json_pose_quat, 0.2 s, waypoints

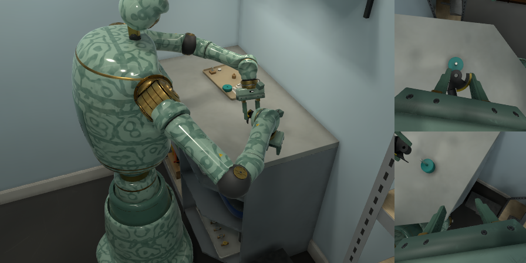R 461 -258 879, 31 27 -91, 66 -75 0, 69. L 516 -42 867, -9 -43 -90, -98 20 0, 41. Base. Camera -156 -1113 1790, 29 73 -63, 92 -39 -2
{"right": {"position": [0.461, -0.258, 0.879], "rotation": [0.074, -0.914, -0.346, -0.198], "gripper": 0.069}, "left": {"position": [0.516, -0.042, 0.867], "rotation": [0.173, 0.614, -0.756, 0.143], "gripper": 0.041}, "base": [0.000, 0.000, 0.000]}

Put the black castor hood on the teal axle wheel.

{"left": {"position": [0.516, -0.058, 0.861], "gripper": 0.031}}
